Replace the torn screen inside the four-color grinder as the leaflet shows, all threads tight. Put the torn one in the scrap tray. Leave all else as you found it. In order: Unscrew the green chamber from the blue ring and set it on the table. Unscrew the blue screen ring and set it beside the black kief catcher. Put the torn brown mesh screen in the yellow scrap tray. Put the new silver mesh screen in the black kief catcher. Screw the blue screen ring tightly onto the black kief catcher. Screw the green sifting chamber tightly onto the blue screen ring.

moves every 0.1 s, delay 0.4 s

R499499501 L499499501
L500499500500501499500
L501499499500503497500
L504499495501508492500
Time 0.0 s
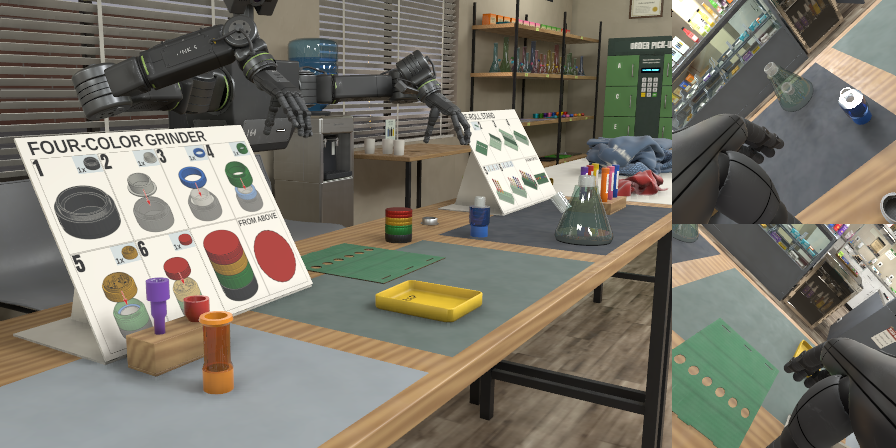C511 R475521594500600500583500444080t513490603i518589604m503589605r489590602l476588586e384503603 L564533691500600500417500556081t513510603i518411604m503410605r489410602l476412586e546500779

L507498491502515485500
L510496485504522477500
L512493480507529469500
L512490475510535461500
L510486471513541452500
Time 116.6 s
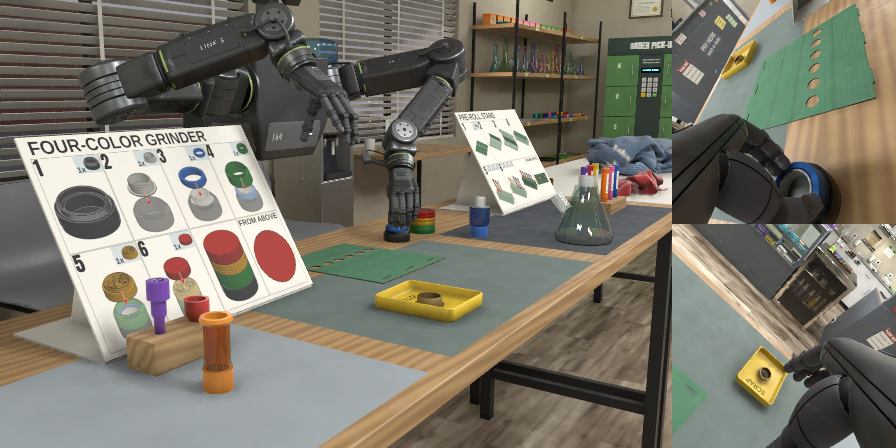C511 R495521546500600500583500445080t513490603i518589604m503589605r489590602l476588586e405503554 L530573634500600499503501600034t524482604i515436604m503435605r490441602l477440592e567486707

L499508503501491500500t492496501i502501502m500499500r500493501l500494500e504522505
L499505502501482500500t491513503i502491503m500487501r500484501l500484499e505534508
L500503503501480500500t491524501i501480501m500481500r500477500l499478496e505533509
L501500503501485500500t492526499i502475499m500482499r500484500l500484496
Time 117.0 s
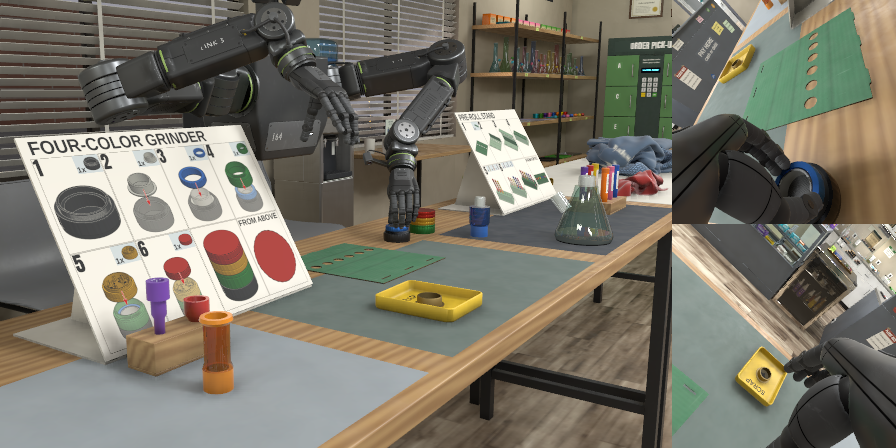C511 R495521546500600500583500445080t513490603i518589604m503589605r489590602l476588586e405503554 L530573634500600499502501600034t524482604i515436604m503435605r490441602l477439592e567486708

L501497502501492499500t495518496i502476496r500487499l501492497e501509502
L501491501501495499500t498507498i502488496l501496498
L504481499501489500500i500499499
L511472499500478500500i500502500
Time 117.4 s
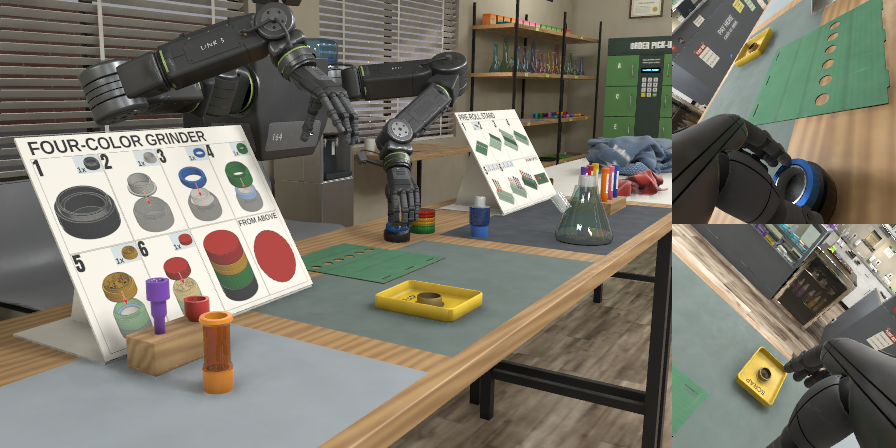C511 R496521546500600500583500445080t513490603i518589604m503589605r489590602l476588586e405503554 L530573634499600499484501599071t515502606i517418606m503417606r490419603l476418589e568495711

L522464504500462500500e498481499
L533460513500449500500e495472499
L539467528500441500500i500498499e492459500
L539479543500437500500e487449497
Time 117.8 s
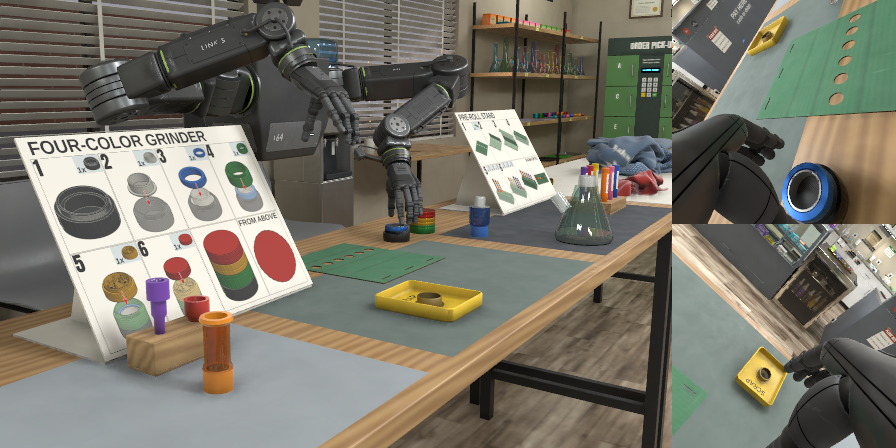C511 R496521545500600500583500445080t513490603i518589604m503589605r489590602l476588586e405503554 L533566634500600500466500594081t513509604i518415605m503413605r490413602l477414587e568493711

L531498551501436499500e484449483
L520513551501437499500e481456465
L508521541502446498500e482470453
L500521529502458498500e483481452
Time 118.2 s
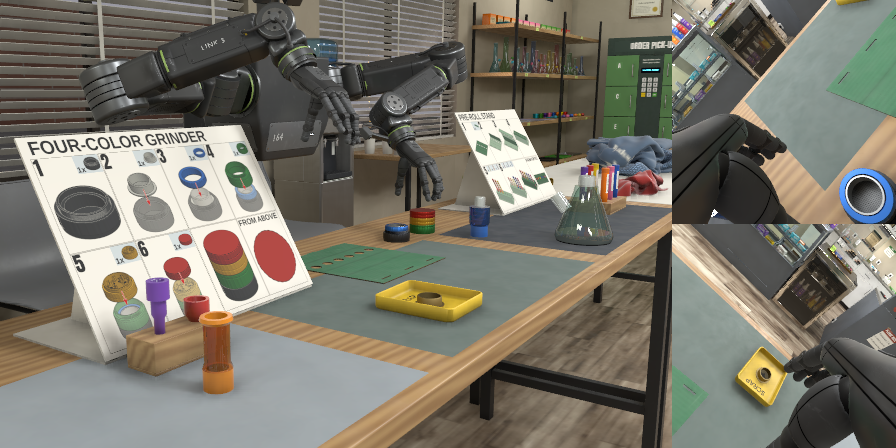C511 R496521545500600500583500445080t513490603i518589604m503589605r489590602l476588586e405503554 L544557641498600499420499560081t513509604i518417606m503413605r490412602l477414587e566482712

L497515517501474498500e488491465
L497507509501487499500
hold
hold
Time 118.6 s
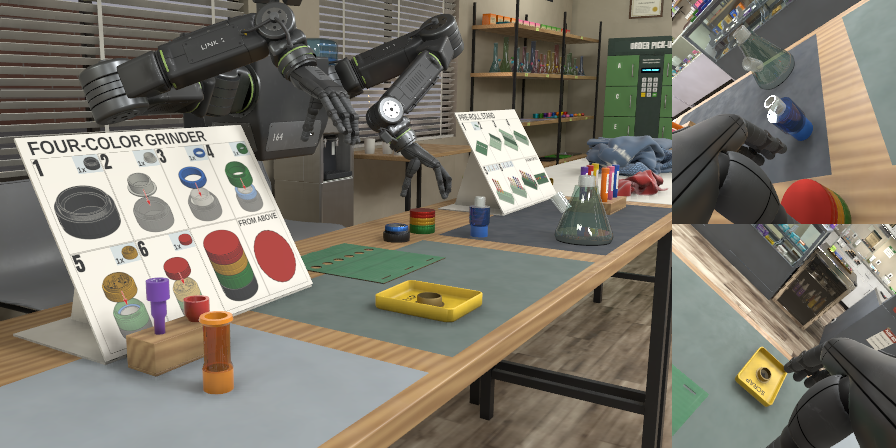C511 R496522545500600500583500444080t513490603i518589604m503589605r489590602l476588586e405503554 L548562655499600499400499499081t513509604i518417606m503413605r490412602l477414587e561470700

hold
hold
hold
L500510500t500494501i500498499m500504500r500502500l500502501e498502489
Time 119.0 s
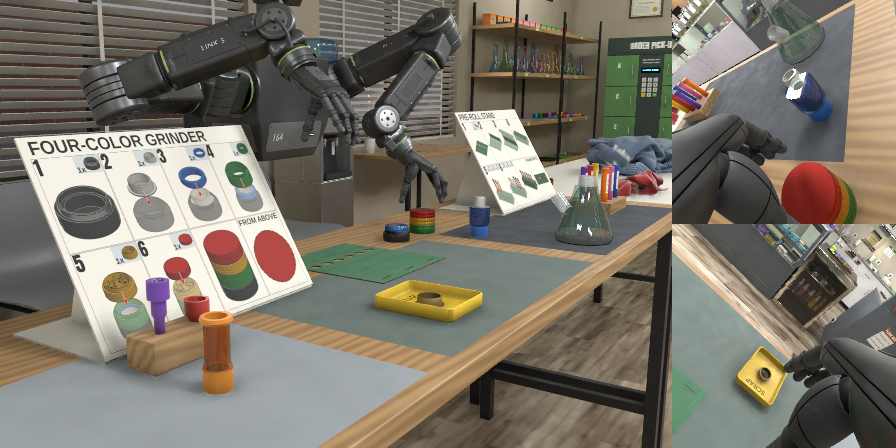C511 R496521545500600500583500445080t513490603i518589604m503589605r489590602l476588586e405503554 L547564657500600500401500488081t513509604i518417606m503413605r490412602l477414587e559469695

L500519499t500488501i500504499m500510500r500508500l500506503e495504479
L499526499t500486500i500507499m500513500r500511500l500509504e494507472
L499527500t500489500i500507499m500513501r500511500l500508503e496512475
L499523501t500489500i500509500m500512501r500511500l500509502
L500517501t500493500i500511500m501500500r500511500l500507501
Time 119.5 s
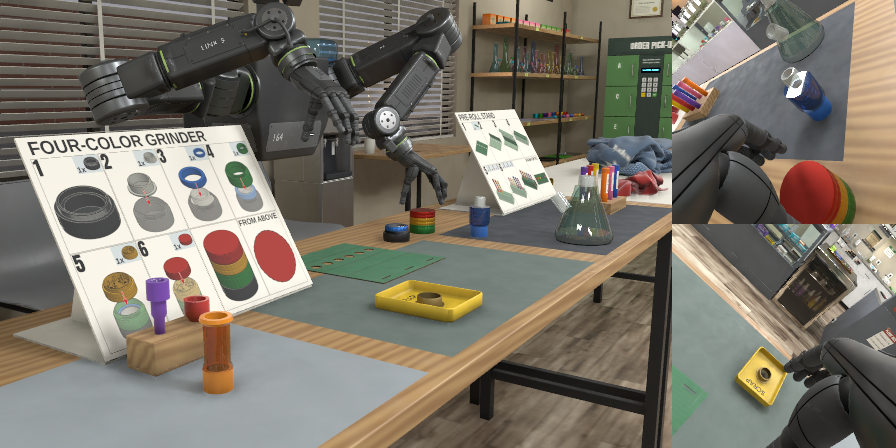C511 R496521546500600500583500445080t513490603i518589604m503589605r489590602l476588586e405503554 L547567657500600500401500488072t513503605i518418606m503418605r490416602l477417588e558469692

Lt500498500i500499500m501500500r500505500
Lt501488499i500502500m501503499
Lt501479498i499507500m500507499r500499500
Lt502473496i499513500m500509499
